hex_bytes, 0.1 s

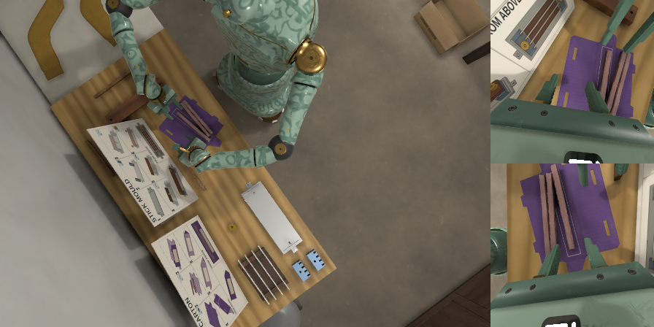R -279 1479 293, 34 89 -31, -66 -1 -75, 46. L -242 1477 161, -47 79 40, 62 -3 79, 52. Base. Camera 1528, 1 100 5, 100 -1 0

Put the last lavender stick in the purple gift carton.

85A7F3844800800800CC580080080080080080085F800800800
